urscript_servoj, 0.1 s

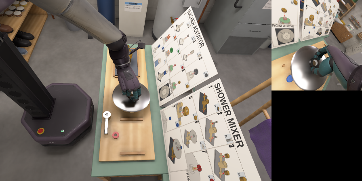R joints 44 86 38 88 51 -58 -48, 554 -219 82, 0 -6 -100, 48 -88 6, 33, tips 15 20 124, 24 68 126, 6 69 125, -10 42 57, -22 42 51. Torso joints 899. Base. Camera 506 -571 668, 10 53 -84, 100 -4 9
servoj([0.7733, 1.5050, 0.6626, 1.5288, 0.8832, -1.0173, -0.8399])
rq_move(167)
set_thumb([0.015, 0.020, 0.124])
set_index([0.024, 0.068, 0.126])
set_middle([0.006, 0.069, 0.125])
set_ring([-0.010, 0.042, 0.057])
set_little([-0.022, 0.042, 0.051])
set_torso([0.899])
set_base([0.000, 0.000, 0.0000])

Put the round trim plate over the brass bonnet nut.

servoj([0.7655, 1.3944, 0.7042, 1.7172, 0.8309, -1.0101, -0.8852])
rq_move(206)
set_thumb([0.016, 0.042, 0.119])
set_index([0.022, 0.054, 0.122])
set_middle([0.005, 0.061, 0.122])
set_little([-0.021, 0.041, 0.052])
set_torso([0.901])
set_base([0.000, 0.000, -0.0002])
